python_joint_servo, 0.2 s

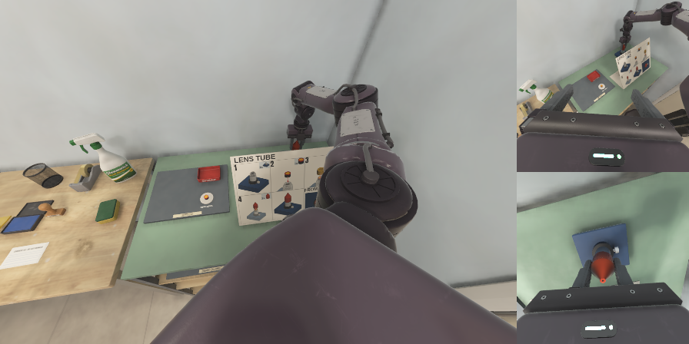R joints 81 74 -107 44 -69 17 -67, 379 -690 105, 0 0 -100, -76 -65 0, 39. L joints 107 58 -67 99 -71 43 -109, 488 108 564, 12 -81 -57, -99 -9 -7, 110. Torso joints 840. Base. Head -50 51. Camera 105 -61 705, 40 -49 -77, -77 -64 0
right.servo_j([1.410, 1.299, -1.868, 0.776, -1.211, 0.288, -1.169])
right.gripper.move(0.039)
left.servo_j([1.862, 1.007, -1.162, 1.726, -1.238, 0.752, -1.911])
left.gripper.move(0.110)
torso.move(0.840)
base.move(0.000, 0.000, 0.000)
head.move(-0.874, 0.882)

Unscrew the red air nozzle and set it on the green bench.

right.servo_j([1.450, 1.290, -1.937, 0.772, -1.197, 0.316, -1.629])
right.gripper.move(0.029)
